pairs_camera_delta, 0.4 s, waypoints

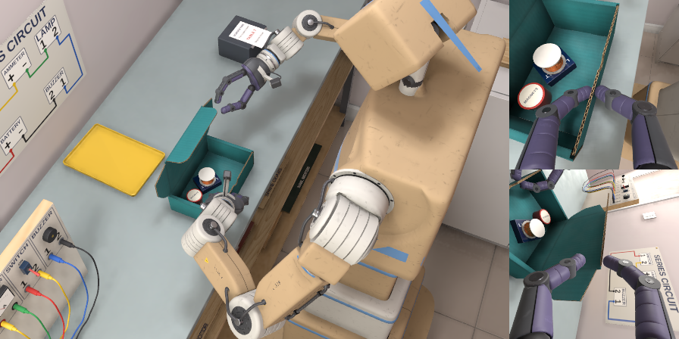R -81 -167 1558, -70 69 -18, -36 -57 -74, 22, tips 0 -19 146, 0 19 146. L -63 68 1575, 8 -16 98, 99 9 -7, 1, tips 0 9 144, 0 -9 145. Base. Camera 1383, 0 -58 -82

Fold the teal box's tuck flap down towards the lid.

R: position x=+6 y=-25 z=+22 rotation rx=-6.2 ry=+8.8 rz=-0.4 grip=+1 thumb thumb_x=+0 thumb_y=+0 thumb_z=+0 index index_x=+0 index_y=+0 index_z=+0 | L: position x=-5 y=-4 z=-24 grip=+19 thumb thumb_x=+0 thumb_y=+10 thumb_z=+1 index index_x=+0 index_y=-9 index_z=+0 | base forward=+0 left=+0 turn_left=+0.0
